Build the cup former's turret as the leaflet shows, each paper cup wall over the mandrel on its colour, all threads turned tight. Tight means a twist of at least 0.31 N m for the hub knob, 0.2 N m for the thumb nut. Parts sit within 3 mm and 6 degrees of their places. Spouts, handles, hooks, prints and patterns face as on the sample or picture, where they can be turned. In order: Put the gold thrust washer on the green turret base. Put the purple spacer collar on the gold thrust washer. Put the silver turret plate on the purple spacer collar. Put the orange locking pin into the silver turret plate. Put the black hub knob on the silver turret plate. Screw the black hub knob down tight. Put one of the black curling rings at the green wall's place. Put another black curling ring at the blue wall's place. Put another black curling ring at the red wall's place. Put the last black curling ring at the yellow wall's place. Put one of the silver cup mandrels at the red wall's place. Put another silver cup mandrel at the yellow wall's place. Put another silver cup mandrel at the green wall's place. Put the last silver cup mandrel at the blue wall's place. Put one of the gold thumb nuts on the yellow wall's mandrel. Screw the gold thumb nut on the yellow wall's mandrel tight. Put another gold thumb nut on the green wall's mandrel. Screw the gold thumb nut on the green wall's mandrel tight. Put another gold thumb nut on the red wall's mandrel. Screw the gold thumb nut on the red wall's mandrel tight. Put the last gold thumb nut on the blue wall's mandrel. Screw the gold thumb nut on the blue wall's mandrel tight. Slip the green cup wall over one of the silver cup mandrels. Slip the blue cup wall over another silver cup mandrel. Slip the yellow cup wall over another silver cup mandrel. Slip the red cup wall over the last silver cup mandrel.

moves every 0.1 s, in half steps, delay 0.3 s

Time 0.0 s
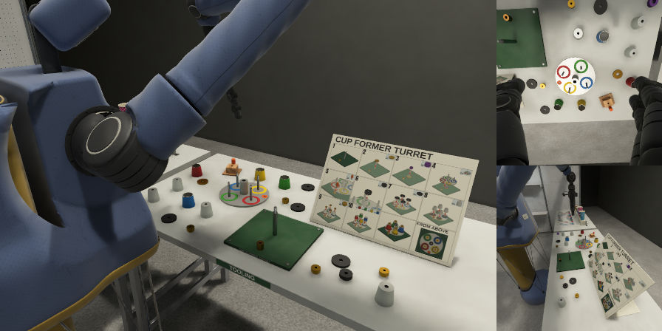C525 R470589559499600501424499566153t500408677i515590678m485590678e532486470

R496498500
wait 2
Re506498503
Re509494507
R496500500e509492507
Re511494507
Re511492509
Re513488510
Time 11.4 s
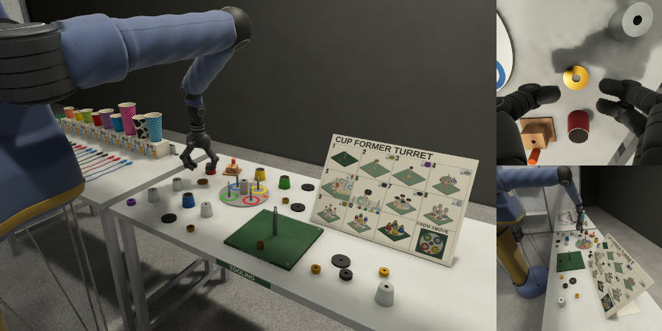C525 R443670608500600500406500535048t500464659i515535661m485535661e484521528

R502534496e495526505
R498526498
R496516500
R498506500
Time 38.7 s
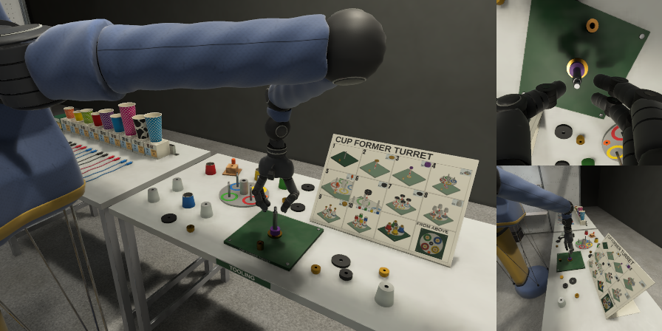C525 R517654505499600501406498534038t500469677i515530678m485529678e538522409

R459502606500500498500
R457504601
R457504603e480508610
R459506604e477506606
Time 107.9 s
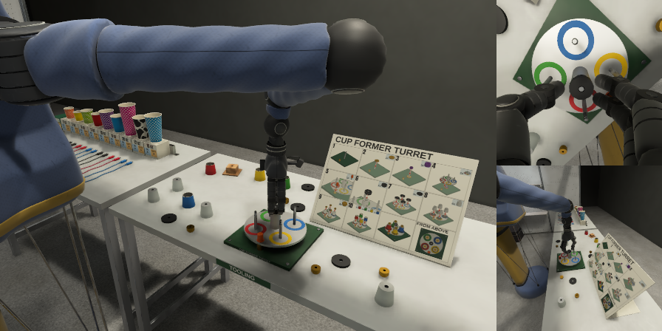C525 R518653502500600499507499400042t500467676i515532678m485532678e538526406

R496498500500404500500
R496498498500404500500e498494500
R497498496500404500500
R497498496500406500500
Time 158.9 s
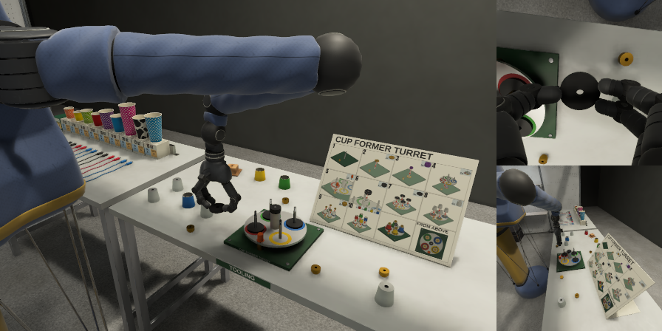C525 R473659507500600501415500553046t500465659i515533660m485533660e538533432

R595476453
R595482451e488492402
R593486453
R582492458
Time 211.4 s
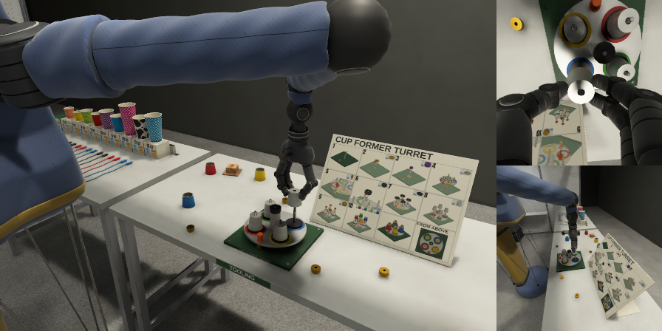C525 R534643503499600501430499571030t500473676i515527678m485525678e537518403

R496526500
R496536500
R498544500e502516512
R498544498
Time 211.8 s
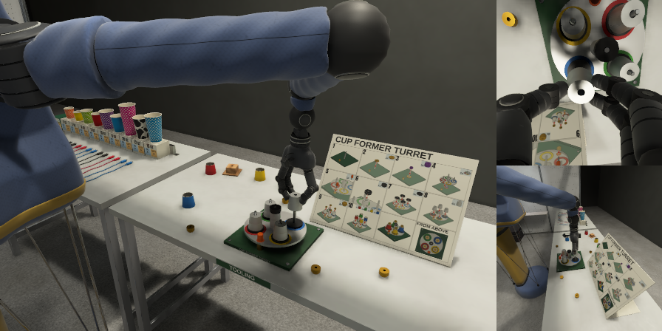C525 R535648504498600502430497571030t500473676i515527678m485525678e537520404

R498536500
R496524500t500510497m500490496
R496508500
R496498500
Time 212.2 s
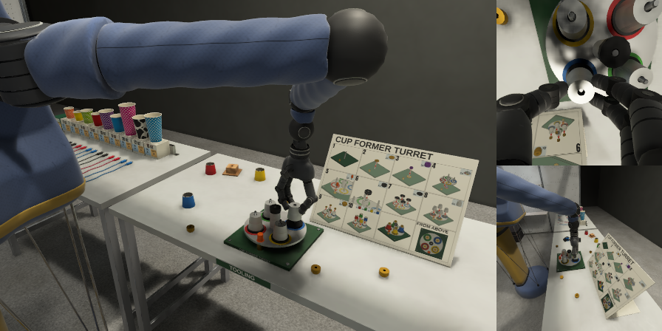C525 R535658504498600501430498571030t500473676i515527678m485525678e538523407

R496496500
hold
hold
hold
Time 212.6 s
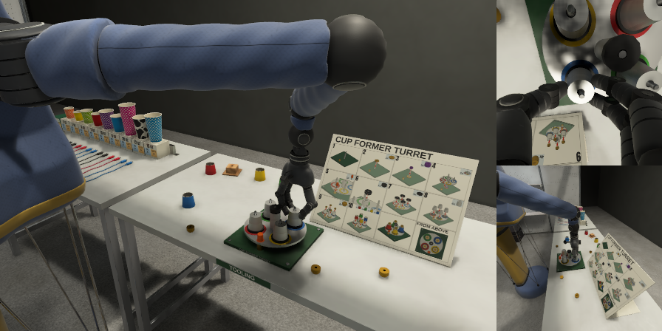C525 R535662504498600502430498571030t500473676i515526678m485525678e538525408

hold
Rt500507498i500495498m500495498
Rt500501500i500499500m500499500
Rt500499500i500501500m500501500
Rt500497500i500502500m500502500
Rt500497500i500504500m500503500
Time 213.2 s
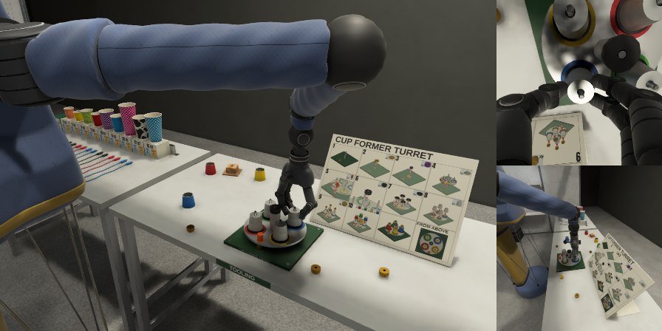C525 R535662504498600502430498571031t500473676i515527678m485525678e538525408

Rt500497500m500503500
Ri500502500m500503500
hold
Rt500499500
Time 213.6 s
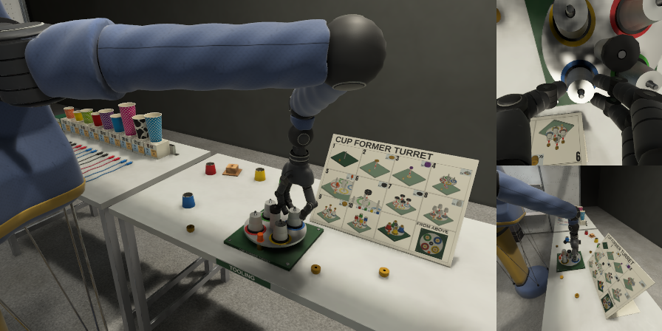C525 R535661504498600502430498571037t500470677i515530678m485528678e538525408

Rm500501500
R496492500
R496482500
R498466498
R501448490500496500500
R503442476500492500500
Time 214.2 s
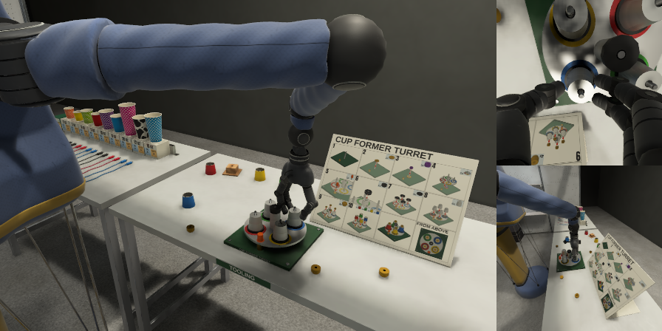C525 R535661504498600502430498571041t500468677i515531678m485531678e538525407

R506450454500484500500e493482447
R512468435500476498500
R516496417498470498500
R518520405498468498500
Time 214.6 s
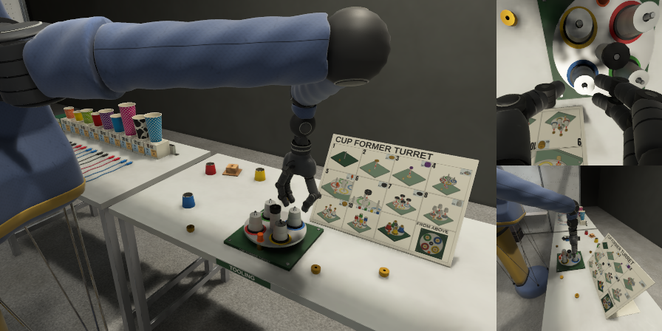C525 R536651501498600502427497568041t500468677i515531678m485531678e537522402

R518536405498466500500
R518542405498466500500
R520544406498466498500
R517546411498470498500
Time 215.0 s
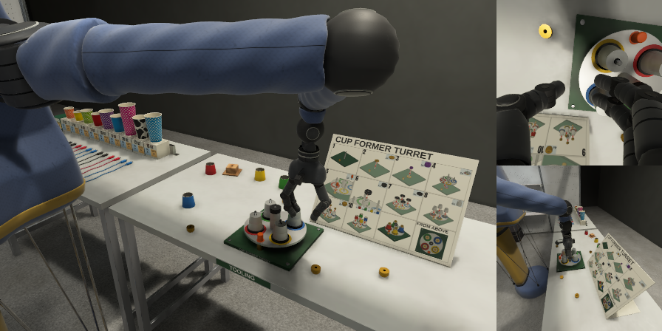C525 R540652483499600501414498550041t500468677i515531678m485531678e535523386

R511544429500474498500
R506538448500480498500
R504526468500488498500e490518481
R502516484e495514493
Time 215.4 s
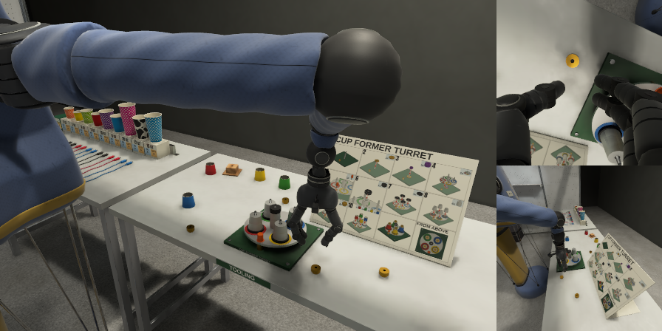C525 R544662464499600500404499528041t500468677i515531678m485531678e530528370

R500506496e498508498
R498500498500500500500e500504502
R496496500
hold
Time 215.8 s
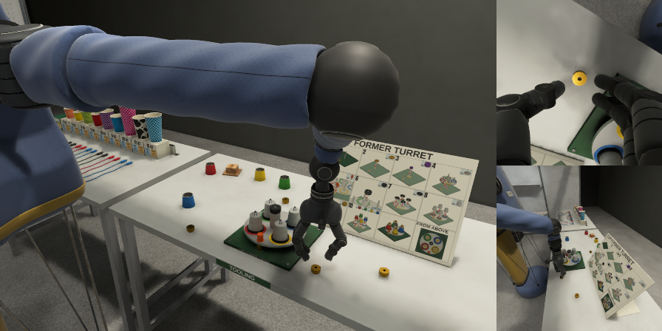C525 R545668458500600500402500521041t500468677i515531678m485531678e528531364

R498498500t500501500
R498508500t500504499i500497499m500497499
R498518502t500502500i500498500m500498500
R498532502t500502500m500499500
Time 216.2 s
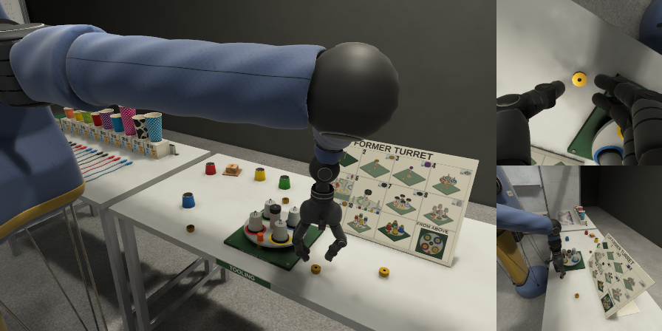C525 R545668458500600500402500521041t500468677i515531678m485531678e528532364

R498538502t500505499i500497500m500497500
R498536500t500501500i500499500m500499500
R498526498t500504499i500497499m500497499
R496514500t500500501i500499500m500500501e501512506
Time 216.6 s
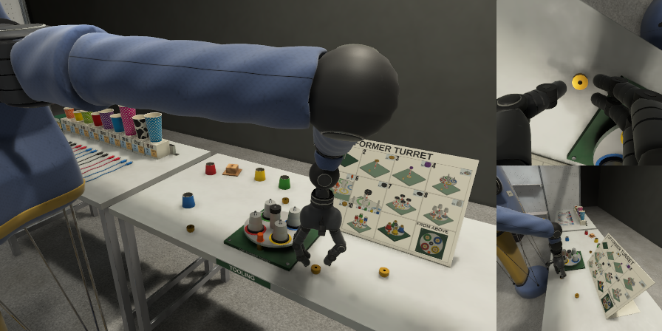C525 R546674458500600500402500521037t500470677i515529678m485529678e529532366

R496504500t500504499i500497499m500497499e500512502
Rt500499501i500500501m500500501e500508502
Rm500499500
hold
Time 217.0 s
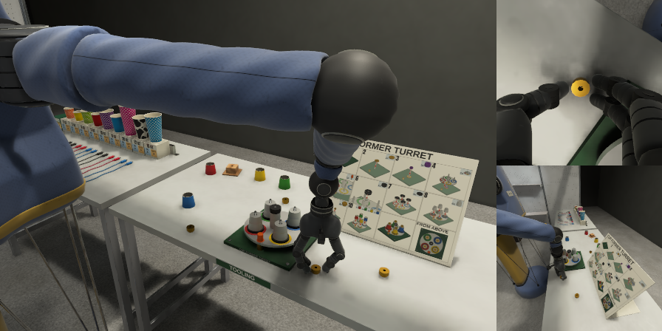C525 R546679458500600500402500521031t500473676i515527678m485527678e530534369

Rt500499500
Rt500506500i500494500m500495500
Rt500506500
Rt500506500i500494500m500495500
Rt500506500i500494500m500495500
Rt500501500i500499500m500495500
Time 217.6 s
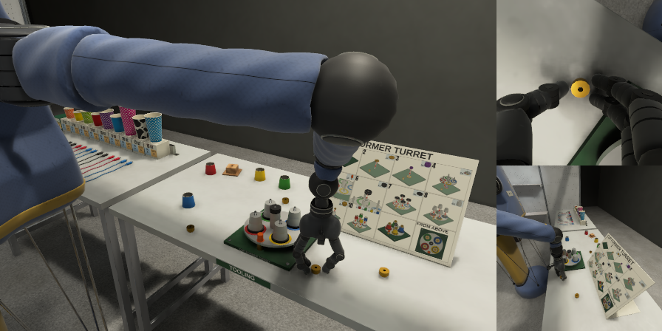C525 R546679458500600500402500521030t500474677i515526678m485525678e530535368

Rm500495500
Rt500505498i500495498m500498499
Rt500509496i500493497m500497498
R498494502t500510497i500493498m500497498
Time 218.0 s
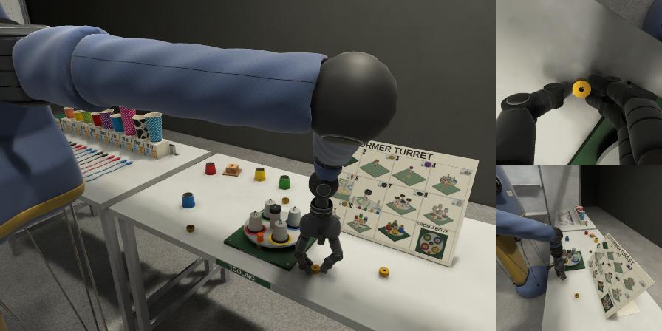C525 R546679458500600500402500521020t500479678i515521679m485520678e529535368

R496486501500498500500m500496498
R493474505500494500500m500495498
R487464510500486500500i500493498
R482458518500478500500t500507497
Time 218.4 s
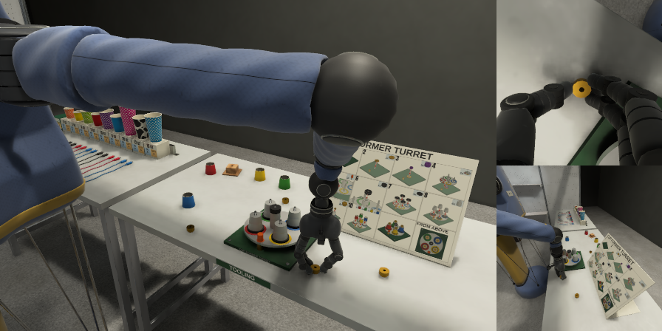C525 R546679458500600500402500521018t500480676i515520678m485520678e530535368

R477456523498470500500
R472458529498464500500
R470458530500462500500t500509497i500491497m500494498
R470460530500462500500t500510497m500493498
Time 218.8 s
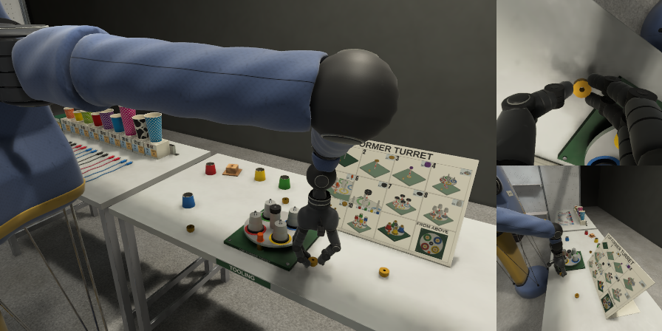C525 R544673460500600500401500511018t500480677i515521679m485520678e529534367

R470458530500462500500i500490497
R470458530500462500500
R472460533500462500500t500510496
R470460530498462500500e511486526
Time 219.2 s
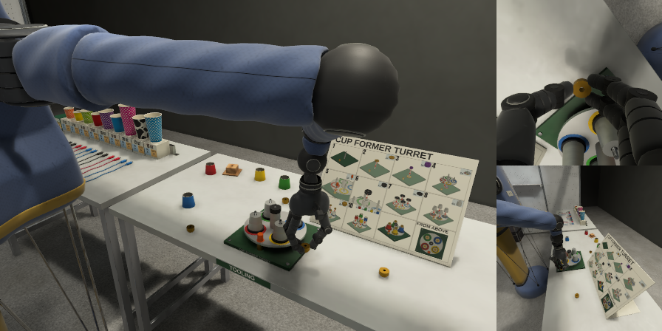C525 R538665467500600500401500484018t500481677i515521678m485520678e530532370

R470462530500462502500e507484525
R470462532500462502500
R470464530500462500500
R470466530500462500500
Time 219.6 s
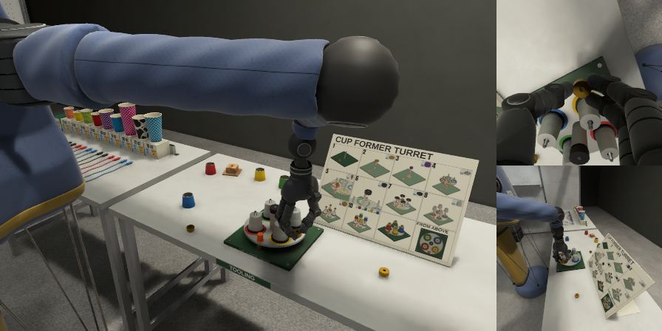C525 R532657473501600500410500457017t500481677i515520679m485520678e532530375

R470472529500462500500
R472480529500464500500
R477490525500470500500
R481496520500476500500
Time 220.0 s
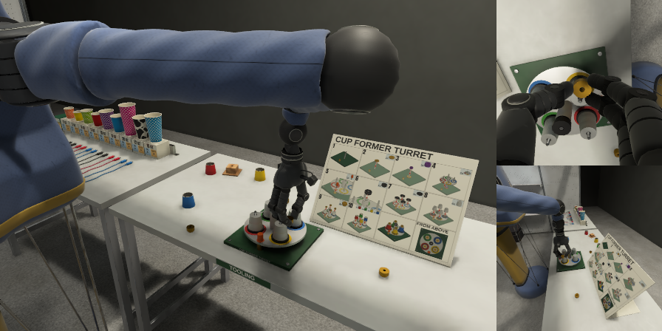C525 R527650480500600500426500433017t500481677i515521679m485520678e533527380

R487500510500486500500
R491502505500492500500
hold
hold
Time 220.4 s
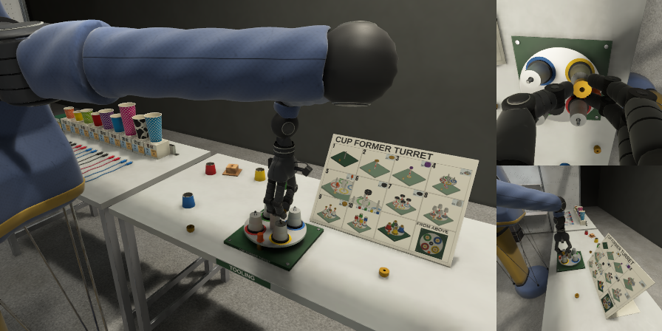C525 R522648485500600500443500418017t500481677i515521679m485520678e535527386

Re500496502
hold
hold
hold
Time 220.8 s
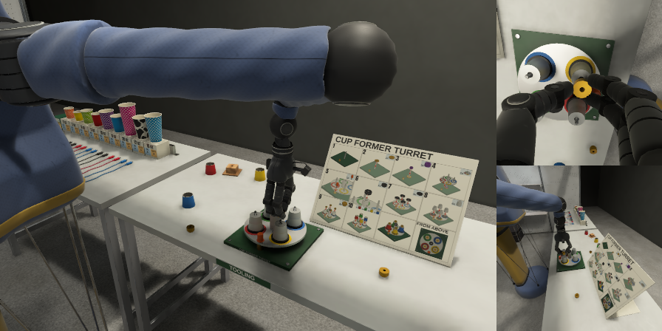C525 R521648486500600500446500416017t500481677i515521679m485520678e535527387

R498498500
R498504502498500500500
R498508502496500500500
R498508502496500500500
R498506500
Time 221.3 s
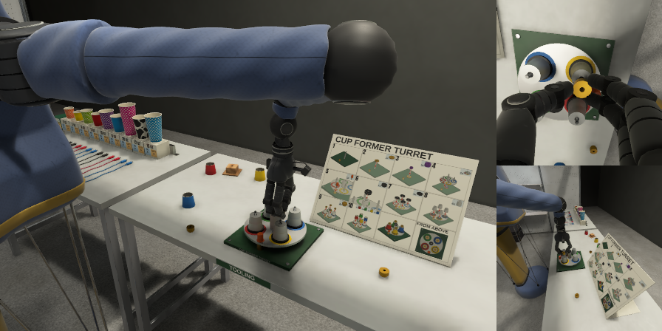C525 R521648486500600500446500416017t500481677i515521679m485520678e535526387

R496506500
R496506500
R496506500
R498506500
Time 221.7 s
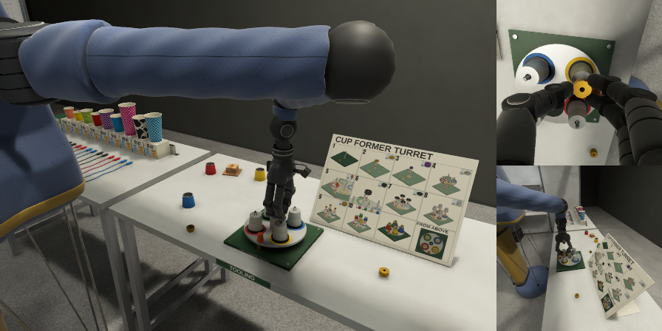C525 R522651487500600497446498416017t500481677i515521679m485520678e536527390

R498506500
R496508500
R496508500e500498502
R496506500
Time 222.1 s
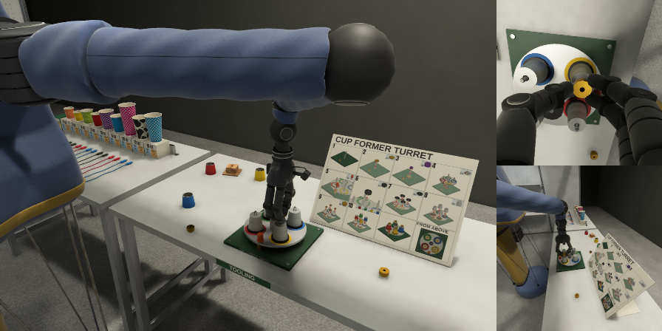C525 R522653486500600498446498416017t500481677i515521679m485520678e536528390

R496496500
hold
hold
hold
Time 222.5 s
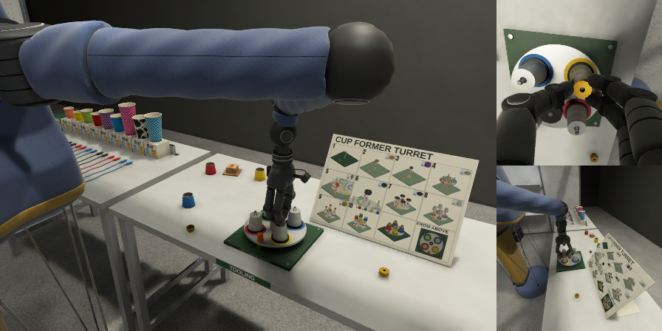C525 R522654486500600497446498416017t500481676i515521679m485520678e536527391

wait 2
R496498501500504500500
R496498501500512498500t500510496i500489496m500491497
R498496500500544498500t500511496i500488496
R498496500500578498500
R498498498500596498500
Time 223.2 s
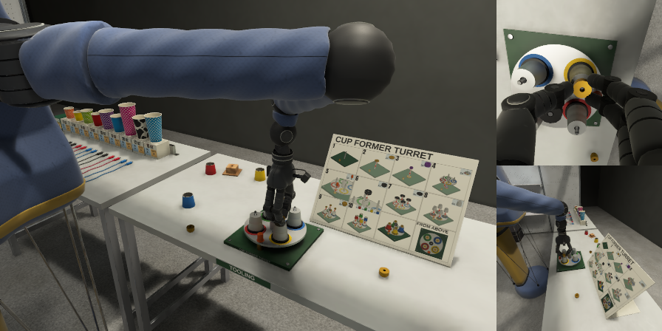C525 R522654486500600497445498417017t500481676i515521679m485520678e536527391

R498498498500598496500
R498498498500598496500e501506494
R498498498500600496500
R498498498500598498500
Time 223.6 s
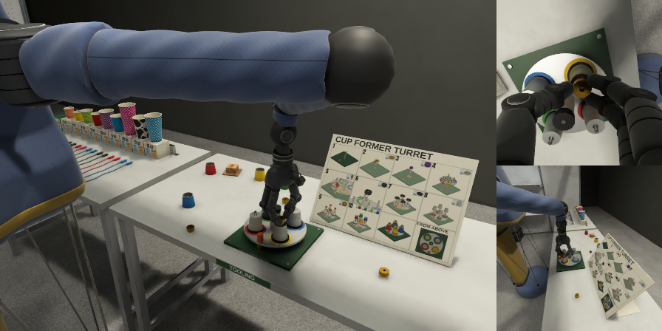C525 R522654486500600497412499452017t500481676i515520678m485519678e536529390

R498498498500598498500e499506492
R498496498500598496500
R496496498500600496500
R496498498500600496500e499504492
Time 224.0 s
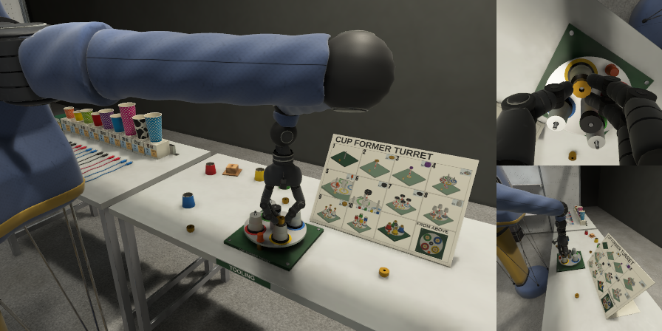C525 R522654485500600497402501521017t500480677i515520678m485519677e536530389

R496498498500598496500
R496498500500598496500
R496498500500598498500e499506494
R494498499500598498500
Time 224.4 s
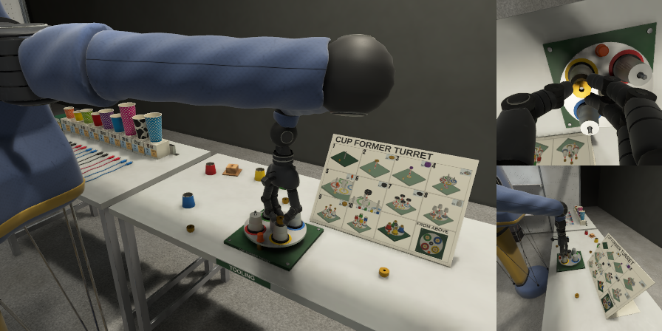C525 R522654485500600497441502580017t500480677i515520678m485519677e535531388

R494498499500598496500
R494498499500598496500e500502498
R494498499500600496500
R494496501500598498500
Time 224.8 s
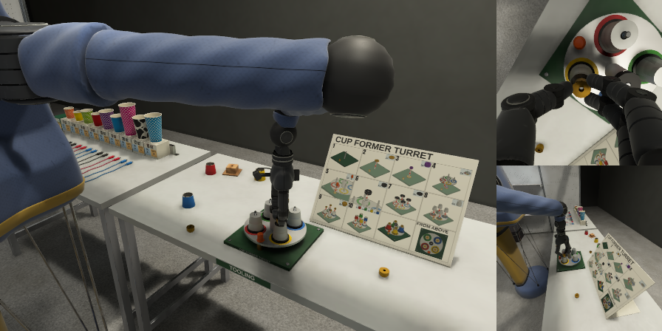C525 R521654484500600497509503600017t500480677i515519678m485519677e535532388

R496498501500600498500
R496498501500580498500e500504502
R496498500500542498500
hold
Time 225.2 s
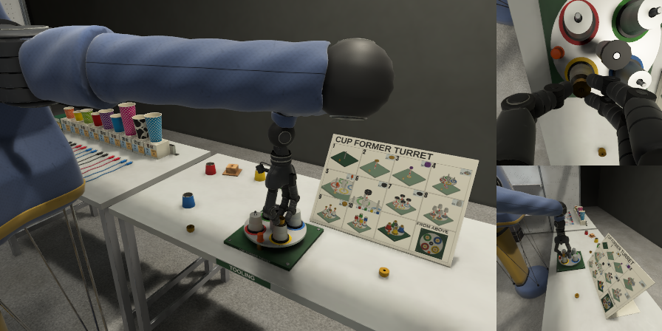C525 R521654485500600498573501569017t500480677i515519678m485519677e535533387

hold
hold
R496498500500498500500t500507498i500495499m500496499
R496496500500494500500t500501500i500499500m500499500
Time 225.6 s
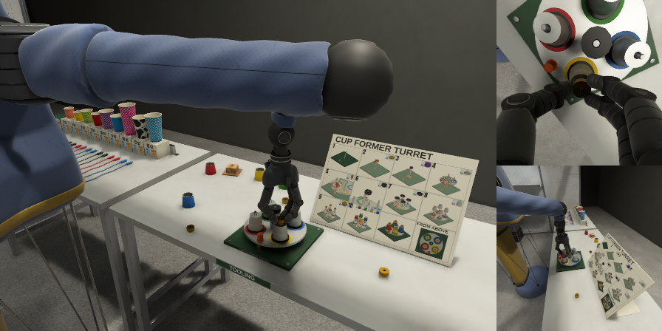C525 R521654485501600498593500538017t500480677i515519678m485519677e535533388

R496494500502488500500t500499500i500501500m500501500
R496494500504476500500t500497500i500502500m500502500
R498494500504448500500t500496499i500503499m500504499
R498494498502420500500t500494499i500505499m500506499e497496490
